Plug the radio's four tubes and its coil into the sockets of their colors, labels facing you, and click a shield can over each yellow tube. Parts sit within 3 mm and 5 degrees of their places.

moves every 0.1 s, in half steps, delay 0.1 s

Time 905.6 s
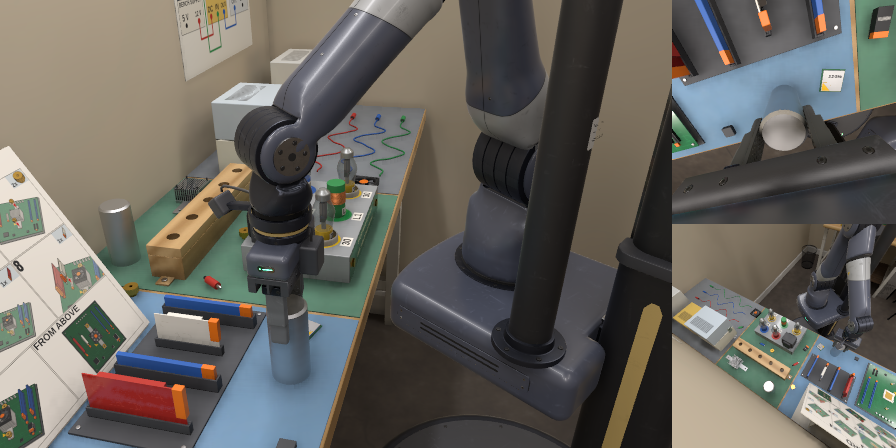C529 R482609392500600500522500598049e533491423

R503414520
R507410539
R512418560
R513434579
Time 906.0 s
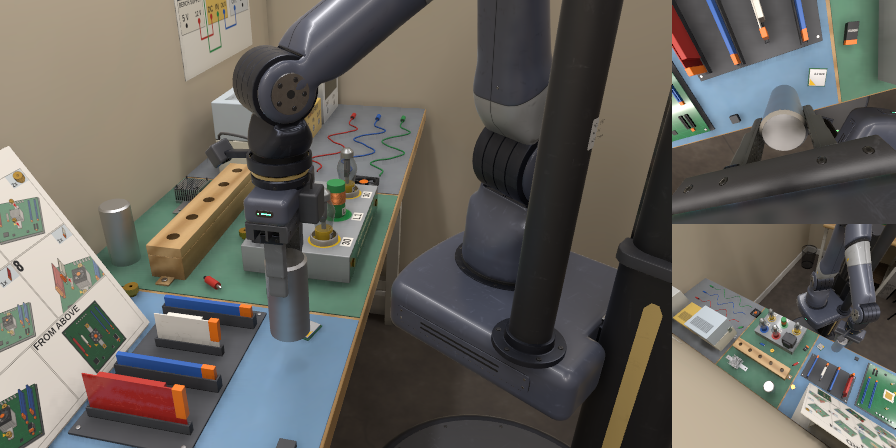C529 R483593396500600500522500598049e544487430

R515450591
R516458599
R515464600
R516466603
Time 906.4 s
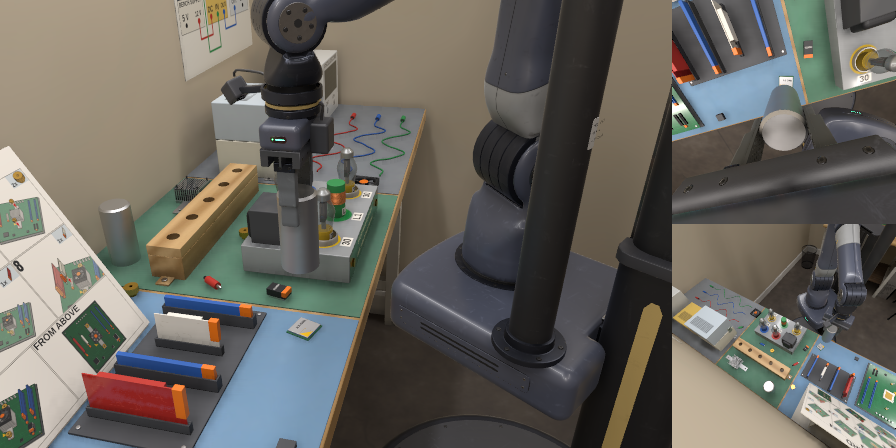C529 R486581415500600500522500598049e557484439

R517466601
R518466600
R517466601
R513470592
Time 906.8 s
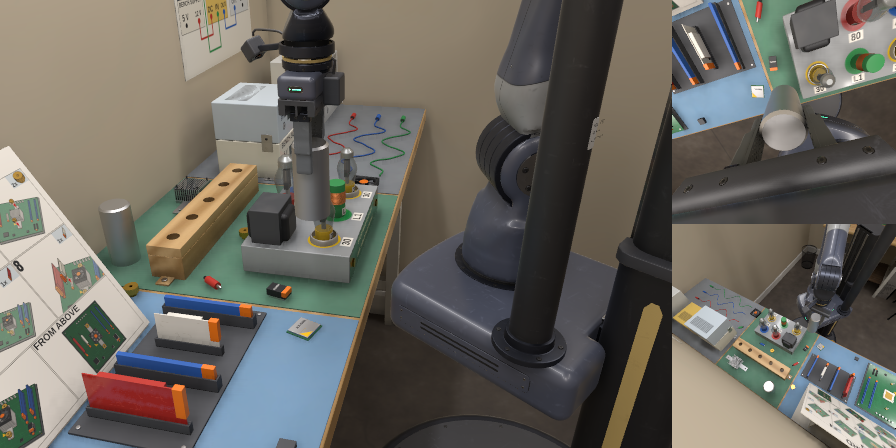C529 R489574436500600499522501598049e568484441

R511476578
R509494552
R506512528
hold
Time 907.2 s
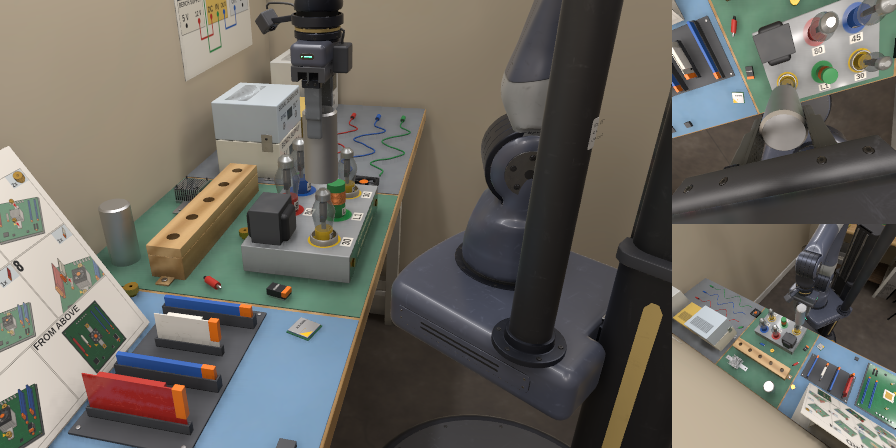C529 R492569452500600499522501598049e571484439

R501504503
hold
hold
R499516502
R499532502
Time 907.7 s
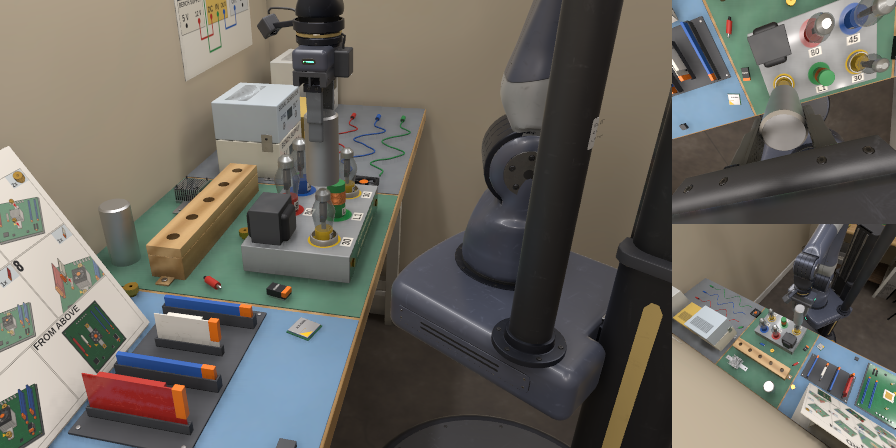C529 R492571453500600500522500598049e570484439

R499550502
R500562500
R502566501
R502564501
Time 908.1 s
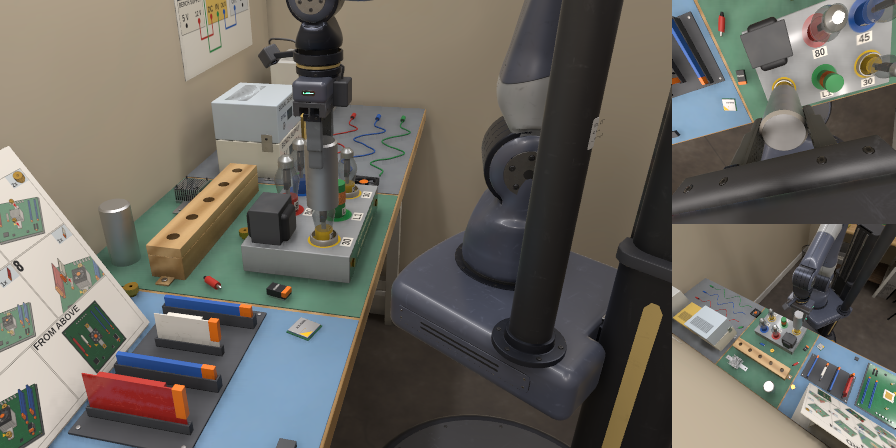C529 R491583454501600500522500598049e565484440

R502552501
R500536500
R502526501
R502522501
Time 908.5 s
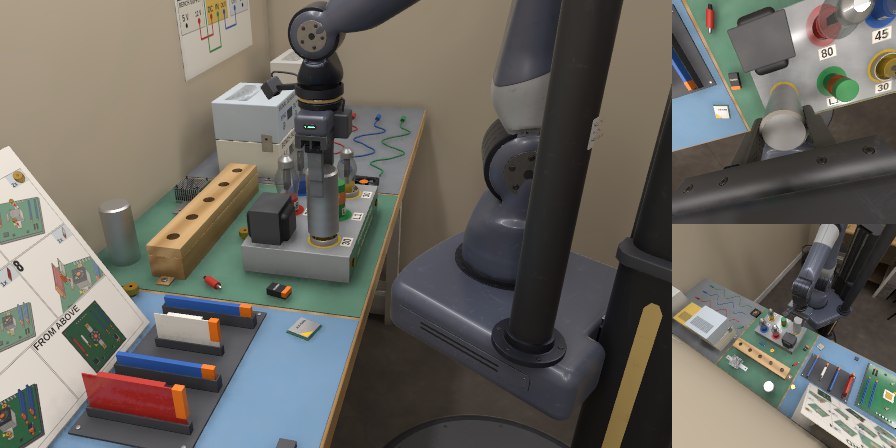C529 R492593453500600500522500598049e558484441

R502520501
R502520501
R499518502
R499520502
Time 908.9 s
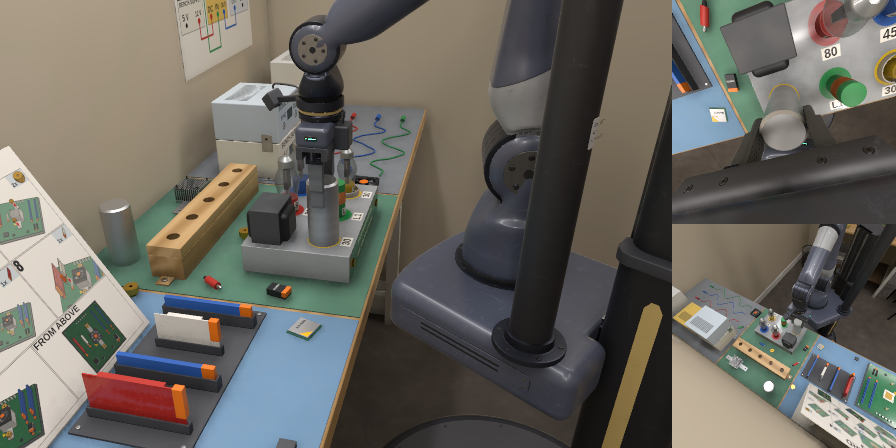C529 R492597453500600500522500598049e555484442

R499520502
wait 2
R499516502
R499510502
R499504502
R499498502
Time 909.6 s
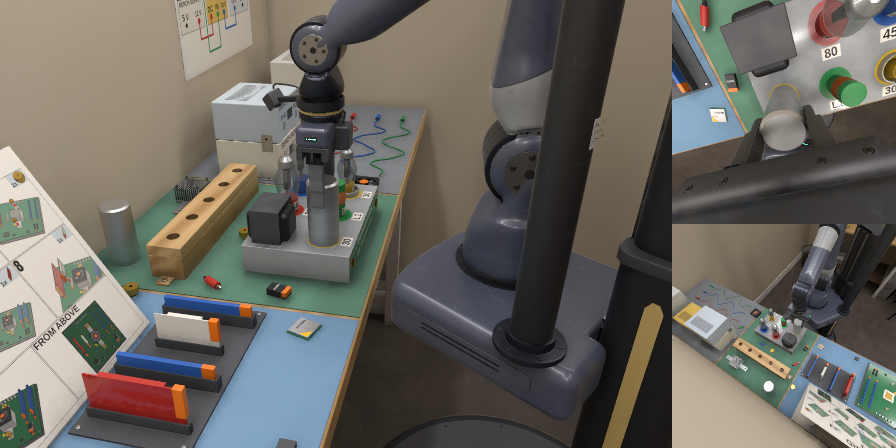C529 R492597453500600500522500598049e555484442

hold
hold
R499498502500500500517
hold
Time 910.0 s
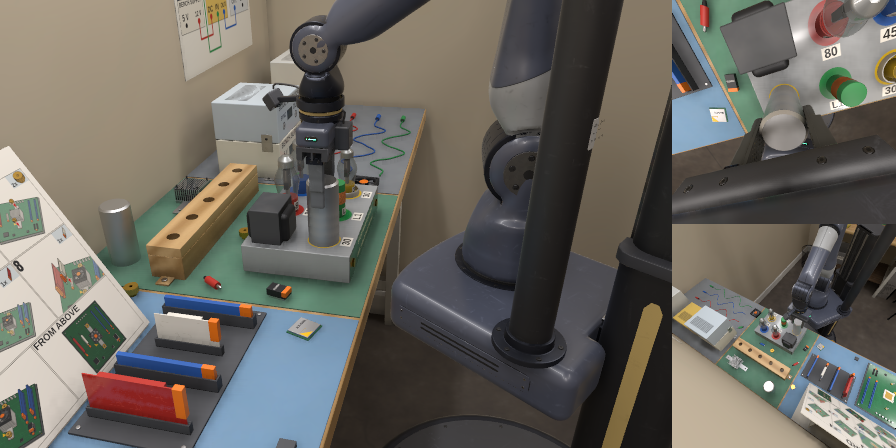C529 R492597453500600500522500598049e555484442

hold
R502498501
hold
hold
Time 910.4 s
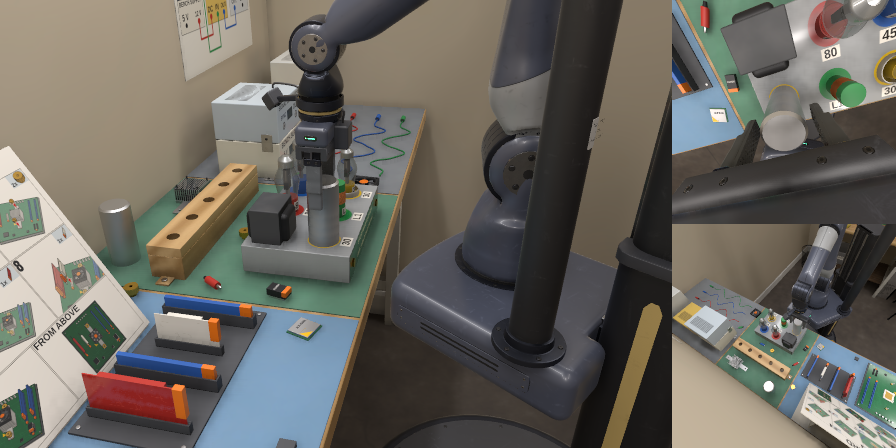C529 R492597454500600500522500598066e555484442

hold
R500484500
R500464500
R500438500
R497422501
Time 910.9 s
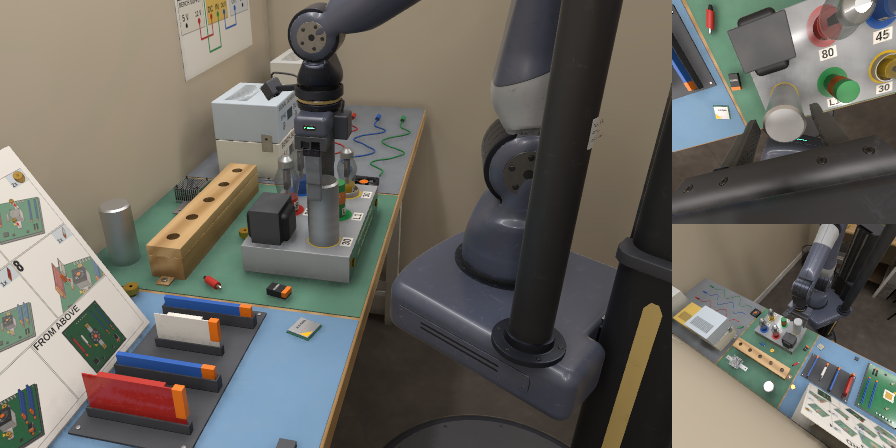C529 R491591453500600500522500598066e558484442

R476436503
R452466506
R423496509
R405514509
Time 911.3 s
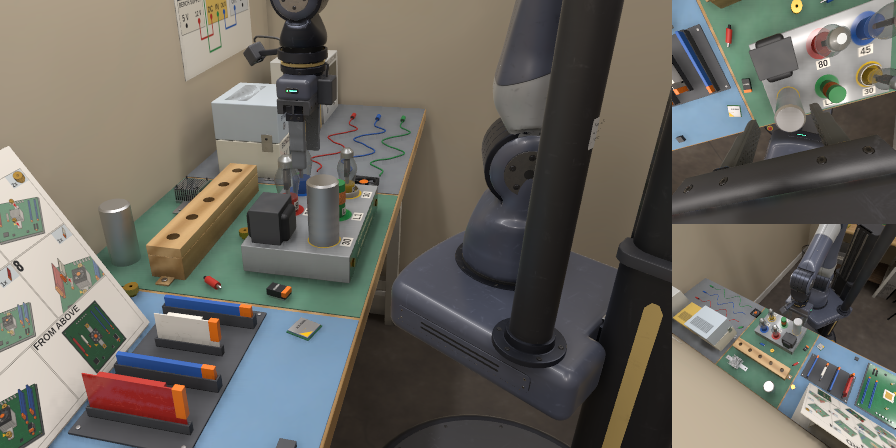C529 R484580454500600500522500598066e560484441

R398522510
R397522512
R397520512
R397520512
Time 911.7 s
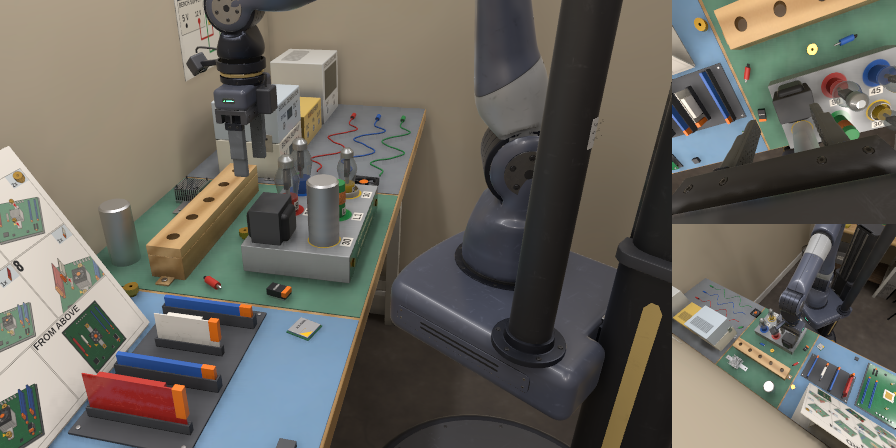C529 R461585456501600500522500598066e538488445

R397520512
R398520510
R398520510
R400520511
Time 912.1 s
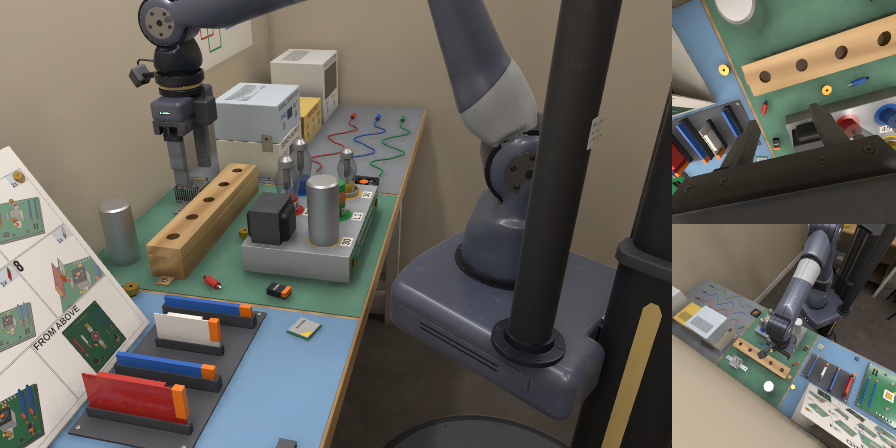C529 R438589458501600500522500598066e518497447

R400518511
R398518510
R404518511
R417520508
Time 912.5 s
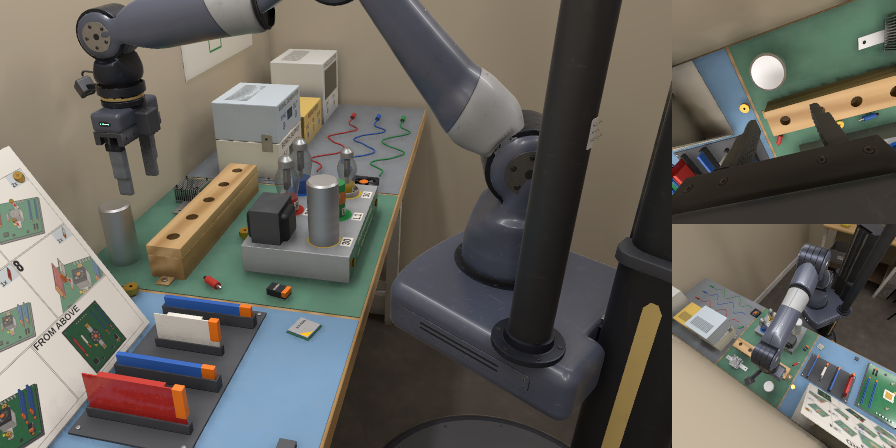C529 R415594461501600500522500598066e498512450

R445522505
R474522502
R493512501
hold
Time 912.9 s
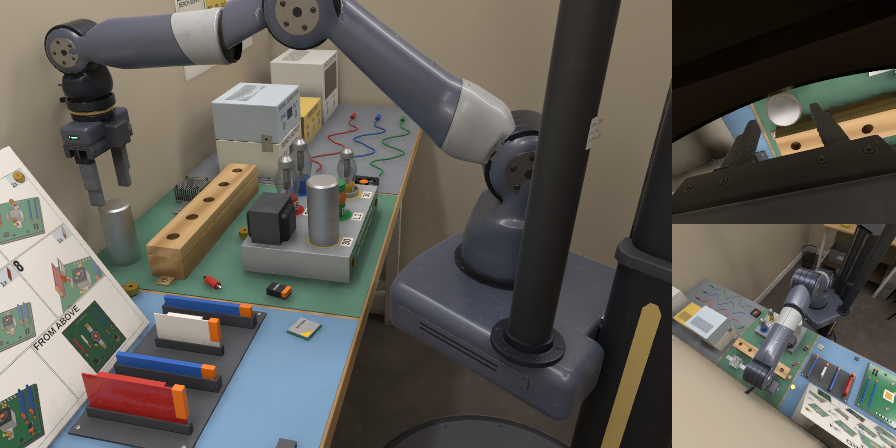C529 R405599462501600500522500598066e488525451

R502498501
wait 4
R504496500
hold
hold
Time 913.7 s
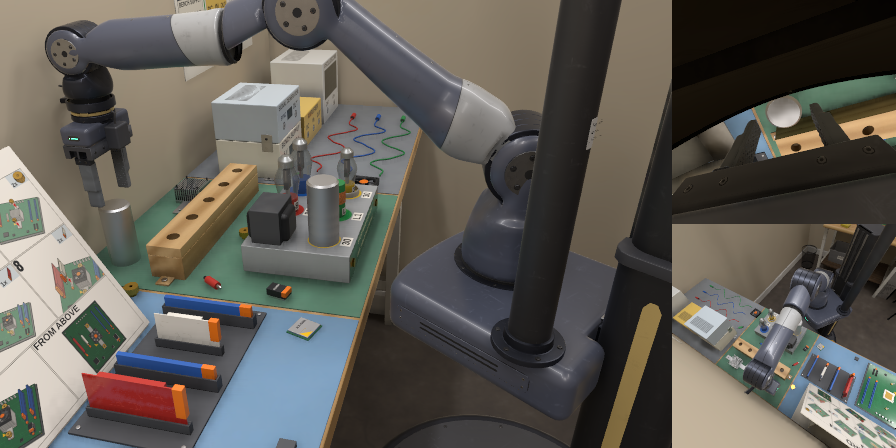C529 R405599462500600500522500598066e488525451

hold
R503510499
R501526498
R501538498
R502542501
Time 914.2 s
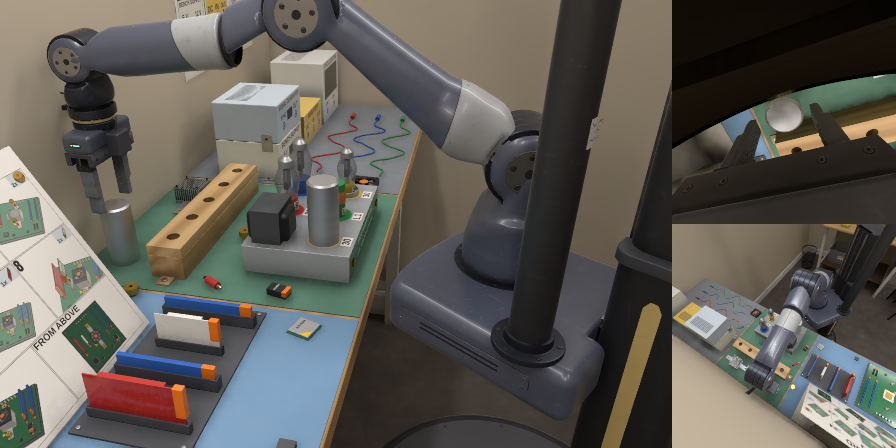C529 R405603462500600500522500598066e487526451

R504538502
R502528501
R503514499
hold
